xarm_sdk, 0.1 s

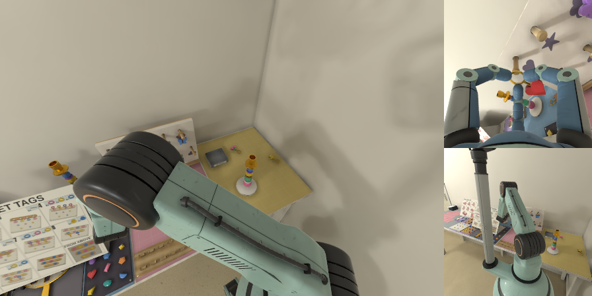R 564 394 1065, 100 3 -5, -5 -3 -100, 21, tips 0 -20 132, 16 8 132, -15 9 132. Base. Head -25 47. Camera 42 177 1562, 62 -29 -73, -42 -91 0
arm.set_servo_cartesian([563.5, 394.4, 1065.0, -92.8, -1.8, -88.4])
arm.set_gripper_position(127)
arm.move_thumb(0.0, -19.8, 132.3)
arm.move_index(16.0, 8.4, 131.8)
arm.move_middle(-15.5, 9.2, 131.6)
base.move(0.0, 0.0, 0.0)
head.move(-25.0, 47.0)

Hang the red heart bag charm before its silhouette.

arm.set_servo_cartesian([564.8, 396.3, 1066.6, -90.0, -0.5, -89.6])
arm.set_gripper_position(40)
arm.move_thumb(0.0, -17.6, 130.3)
arm.move_index(10.8, 6.6, 129.2)
arm.move_middle(-10.3, 6.9, 128.8)
base.move(0.0, 0.2, 0.0)
